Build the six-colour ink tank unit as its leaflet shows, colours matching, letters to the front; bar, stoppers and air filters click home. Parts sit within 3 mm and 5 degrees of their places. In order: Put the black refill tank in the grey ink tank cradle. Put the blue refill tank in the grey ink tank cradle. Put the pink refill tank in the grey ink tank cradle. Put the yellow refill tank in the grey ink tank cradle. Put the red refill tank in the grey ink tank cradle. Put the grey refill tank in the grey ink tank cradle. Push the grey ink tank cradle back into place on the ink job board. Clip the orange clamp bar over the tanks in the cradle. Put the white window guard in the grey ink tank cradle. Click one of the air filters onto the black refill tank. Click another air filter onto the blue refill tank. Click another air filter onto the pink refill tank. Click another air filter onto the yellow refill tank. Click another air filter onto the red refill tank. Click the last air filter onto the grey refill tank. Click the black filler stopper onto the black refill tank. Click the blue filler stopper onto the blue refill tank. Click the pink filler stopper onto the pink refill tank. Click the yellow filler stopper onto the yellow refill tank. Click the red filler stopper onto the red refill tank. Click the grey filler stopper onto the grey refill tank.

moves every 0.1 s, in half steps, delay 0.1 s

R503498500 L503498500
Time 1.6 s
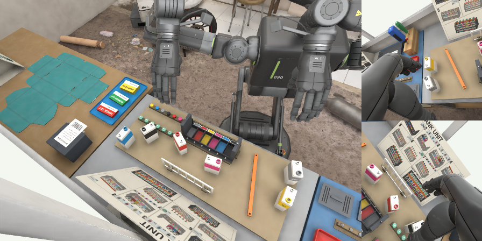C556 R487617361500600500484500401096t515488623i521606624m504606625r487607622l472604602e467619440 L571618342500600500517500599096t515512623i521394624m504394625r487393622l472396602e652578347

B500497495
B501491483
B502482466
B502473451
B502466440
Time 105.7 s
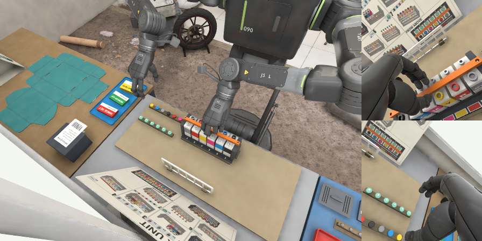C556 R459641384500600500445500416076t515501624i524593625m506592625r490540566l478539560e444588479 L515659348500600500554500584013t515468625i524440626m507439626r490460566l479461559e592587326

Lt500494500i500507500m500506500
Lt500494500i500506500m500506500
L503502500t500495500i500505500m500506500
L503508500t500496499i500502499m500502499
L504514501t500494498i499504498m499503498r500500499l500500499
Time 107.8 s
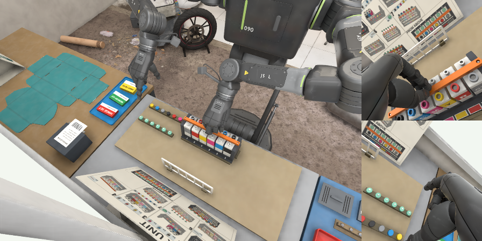C556 R460641385500600500445500416072t515487623i515605623m506544579r490540566l478539560e444588479 L515660348499600499554501584000t515459624i524451625m506450624r490459560l479459554e591588326

R501500496500498500500t500508502i500491502 L506522503i499503499
R508504483501488504500t500513502i500485502 L506504503t501500499i500496501m500496501r500500501l500501501
R518508467504476510500t500516501i500483501 L510482501t500513500i502485501m501485501r500500503l501502503
R529512447506462517500t500511500i500487500 L530458484t500521500i501477500m500480501r500500504l500501504
R538514433504450524500t500509500i500488500 L555442464t500520500i501479499m500481500r500500504l500500504e569462487
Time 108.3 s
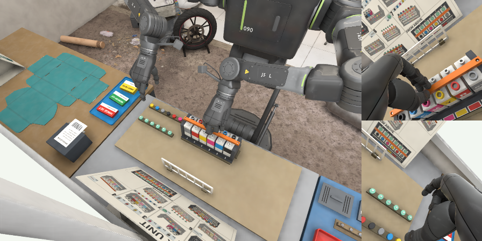C556 R461643380495600502456500410049t515502625i515589625m506543575r490540566l478539560e444588475 L516658348500600500554500584007t515465624i524444627m506441625r490459562l479461556e592587326

R545518429502442527500t500510500i500494500 L580454450t500512500i499487499l500500502e602466482
R547520426500438528500t500505500i500496500e501492428 L594468444r500500502l500500501e619478485
R545518426496438527500t500503500e504494431 L599478443e623488495
R542520426493438527500t500502500e505500435 L597478441e629494503
R542522429490438527500t500503500e507508442 L597478441e633500513
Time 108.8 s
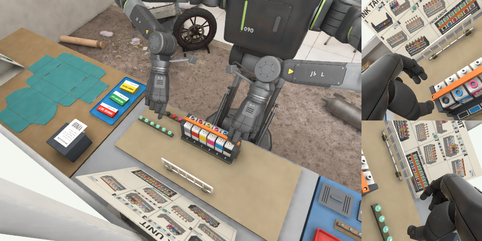C556 R471648360472596493509496401035t515511625i515580625m506543575r490540566l478539560e443586456 L538648334500600500554500584040t515481624i524426625m506426625r490459566l478461559e618580322

R542522429486438526500i500495500m500500499e509508445 L599478440e633506524
R540522430483440523500t501512498i501486498m500500497r500500498l501501498 L600478441e630506536
R539520432482440521500t500501500i500501500m500501500r501500500l501500500 L594478444
R538522430479438519500t500498500m500500501r500500501 L582480451
R533528429478440517500i499508501r500500501l500500501 L568484460
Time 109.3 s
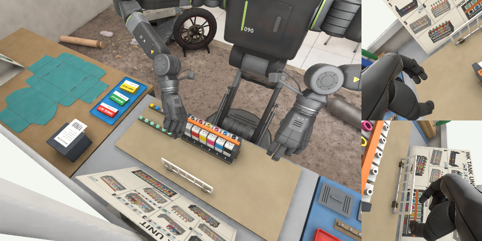C556 R482654340463585463562492422026t515518624i516574625m506544573r490540565l479539559e446587441 L563643318500600500554500584040t515481624i524426625m506426625r490459566l478461559e652582330

R519550435480452511500 L544490473
R505574441485466507500 L525492486
R491582458492482503500 L510496496
R486570475
R487548487
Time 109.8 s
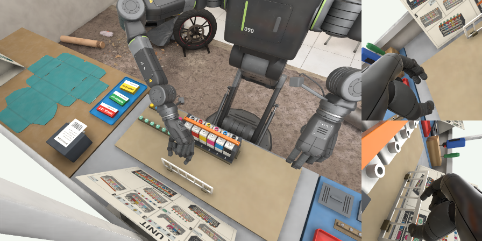C556 R485669324472577443584490446032t515514624i515579625m506543575r490540566l479539560e451594426 L572641312500600500554500584040t515481624i524426625m506426625r490459566l478461559e664585336

R493526496499500499500
R497510500
hold
hold
R499498501 L499498501
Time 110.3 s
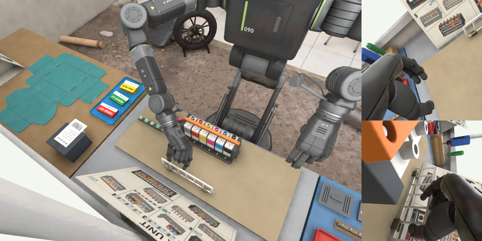C556 R484675322473577442584490447032t515514624i515579625m506543575r490540566l479539560e452599424 L572641313500600500554500584040t515481624i524426625m506426625r490459566l478461559e664585336

hold
hold
L499496504
L497496506
R497498503
hold
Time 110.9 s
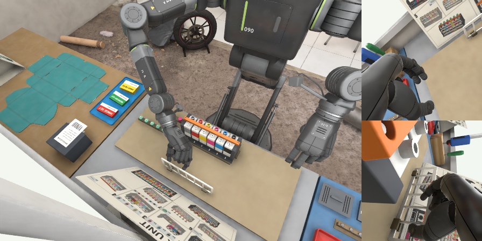C556 R484675322473577442584490446032t515514624i515579625m506543575r490540566l479539560e452599424 L571641313500600500554500584040t515481624i524426625m506426625r490459566l478461559e664585336

hold
hold
R497504497t500502500i500498500 L500498503
R494510492t501509499i501492499m500500499r500500499l500500499
R493512490t500502500i500498500m500501500r499500500l500499500
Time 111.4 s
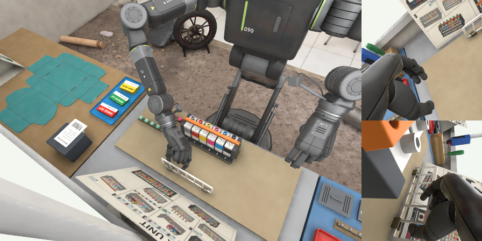C556 R483676321473577442584489447031t515515624i515578625m506543574r490540566l479539559e452599424 L571641313500600500554500584040t515481624i524426625m506426625r490459566l478461559e664585336

R491510492m500501500r499500500l500500501
R494506494m500500501r500500501l500500501
hold
hold
hold
Rt500506500i500495500m500500499r500500499
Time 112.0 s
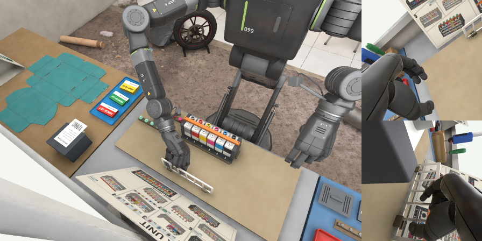C556 R482678319473577442584490446029t515517624i515577625m506544575r490540567l478539560e454600421 L571641313500600500554500584040t515481624i524426625m506426625r490459566l478461559e664585336

hold
R499498501i500495500
Rt500504500i500494500
Rt500502500i500497500
Rt500506499i501493499m500500499r500500499l501500498
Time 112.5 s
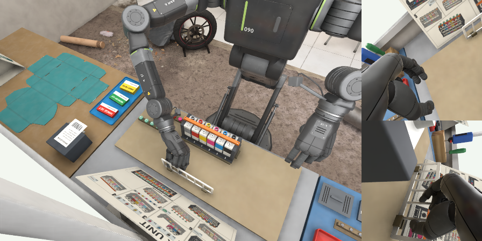C556 R482678319473577442584490446021t515522625i515572626m506543574r490540566l478539560e454600421 L571641313500600500554500584040t515481624i524426625m506426625r490459566l478461559e664585336

Rt501512497i502488497m500500497r500500497l501500497
Rt501513497i501487497m500500497
Rt501514497i501486497m500500497r500500497l501500497
Rm500500497r500500497
Rm500500497l501500498
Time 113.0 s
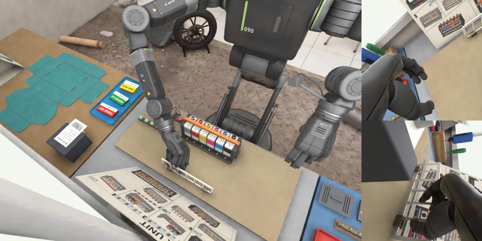C556 R482678319473577442584490446020t515523624i515571625m506544571r490540563l479539557e454600421 L571641313500600500554500584040t515481624i524426625m506426625r490459566l478461559e664585336

Rm500500497r500500497l500500498
hold
R500490503m500500497r500501497l500500498
R500474503
R500452503
R499432501m500501498r500501498l500501499
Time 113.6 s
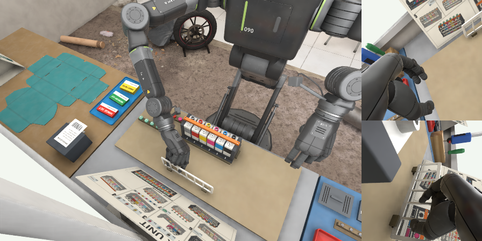C556 R482676319473577442584490447020t515523624i515571625m506544565r490540558l479539553e454598421 L571641313500600500554500584040t515481624i524426625m506426625r490459566l478461559e664585336

R500412503
R501390501
R511396520m500501499r499501499l500501499
R530422549
R549458582
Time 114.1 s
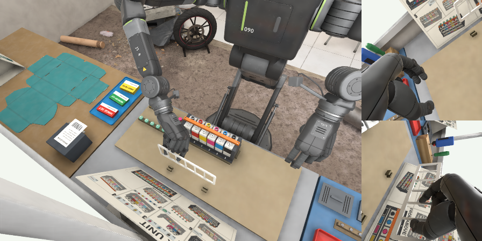C556 R483651322472577442584490447020t515523624i515571625m506545563r490542556l478541551e456575423 L571641313500600500554500584040t515481624i524426625m506426625r490459566l478461559e664585336

R559482597
R560494604
R564496606
R566498604
R567498603e486534548
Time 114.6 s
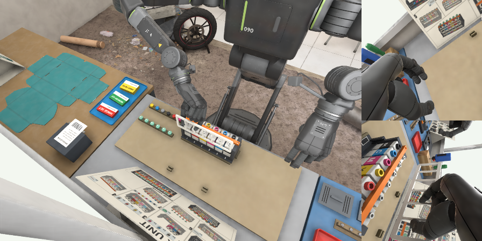C556 R499647347472577442584490446020t515523624i515571625m506545563r490542556l478541551e446584442 L571641313500600500554500584040t515481624i524426625m506426625r490459566l478461559e664585336

R557512590e489538537
R543538568e493548518
R524558541
R509564514
R500552500
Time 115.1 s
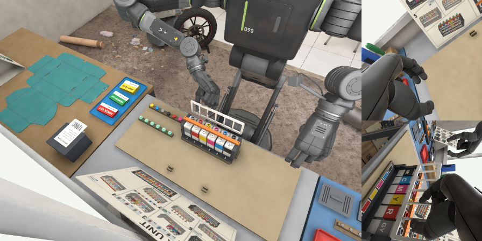C556 R511656365473577442584489446020t515523624i515571625m506545563r490542556l478541551e443597450 L571641313500600500554500584040t515481624i524426625m506426625r490459566l478461559e664585336

R499538499
R500522500
R500512500
R499504501
R499502501
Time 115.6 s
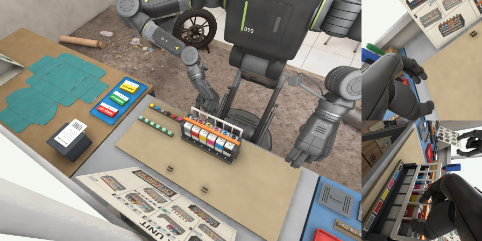C556 R510664364473577442584490446020t515523624i515571625m506545563r490542556l478541551e444604450 L571641313500600500554500584040t515481624i524426625m506426625r490459566l478461559e664585336

hold
hold
hold
R500498500500498503500
R500498497497498509500
R499500496499500510500
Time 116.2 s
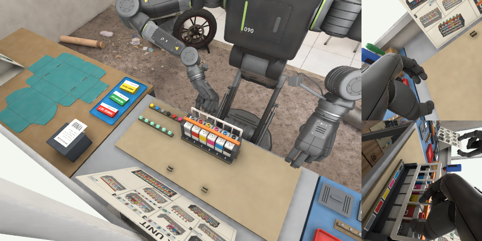C556 R510664364472576442584491447020t515523624i515571625m506545563r490542556l478541551e444604450 L571641313500600500554500584040t515481624i524426625m506426625r490459566l478461559e664585336

R497502497
R499504499
R499506501
R500508500
R500506500
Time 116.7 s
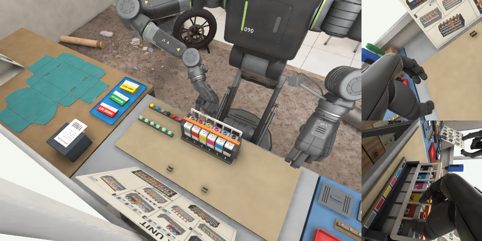C556 R510665364469575442585494447020t515523624i515571625m506545563r490542556l478541551e444605448 L571641313500600500554500584040t515481624i524426625m506426625r490459566l478461559e664585336

R500506500499500499500
R499506501497500497500
R497508503496500496500
hold
hold
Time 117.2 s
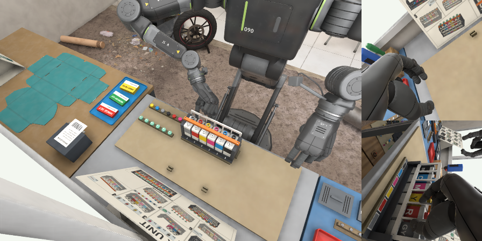C556 R510668364471575440584491447020t515523624i515571625m506545563r490542556l478541551e444607449 L571641313500600500554500584040t515481624i524426625m506426625r490459566l478461559e664585336

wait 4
R500500500
hold
hold
R500506500
R500514500
R500524500
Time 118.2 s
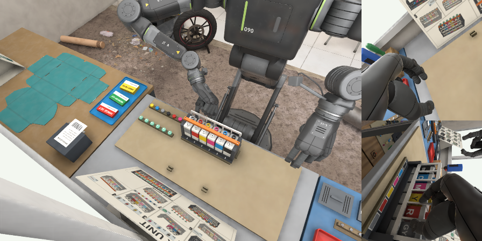C556 R510668363471574440584491447020t515523624i515571625m506545563r490542556l478541551e444609449 L571641313500600500554500584040t515481624i524426625m506426625r490459566l478461559e664585336

R499530501
R500530503
R500524503
R499516501
R500510500
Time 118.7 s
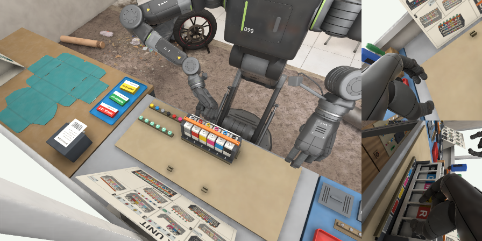C556 R510675364471574440584491447020t515523624i515571625m506545563r490542556l478541551e445614450 L571641313500600500554500584040t515481624i524426625m506426625r490459566l478461559e664585336

hold
hold
hold
Rt501507499i501493499
Rt499500500i500499500
Rt500499500i500501500
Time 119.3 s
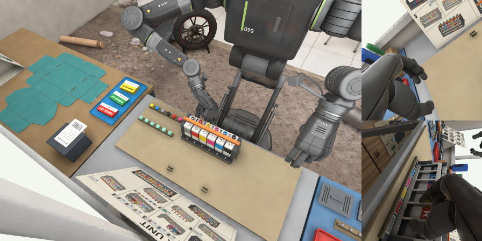C556 R510677364471574440584491447021t515522624i515571626m506545563r490542556l478541551e445615450 L571641313500600500554500584040t515481624i524426625m506426625r490459566l478461559e664585336

Rt500498500i500502500
Rt500498500i500502500
Rt500497500i500502500
Rt500494500i500504500m500499504r500500503l500500502
R499498501m500498507r500499503l500499503
Rt499495500m500498507r500498507l501498504
Rm500499507r500499505l501499505
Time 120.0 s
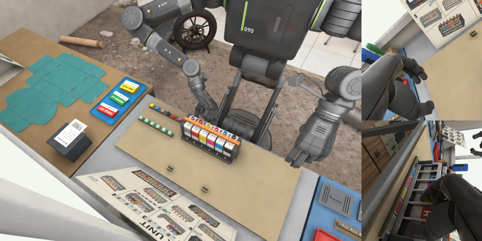C556 R510677364471574440584491447029t515516624i515577626m506544566r490542558l478541553e445615450 L571641313500600500554500584040t515481624i524426625m506426625r490459566l478461559e664585336

R504490507m500500505
R511472520504498499500r500500502l500500503e494474500
R514444523511498494500t500502500r500500502e490440493
R510414515523498486500r500500502e489394486
R499402507531504480500r500500502l501500501e496368484
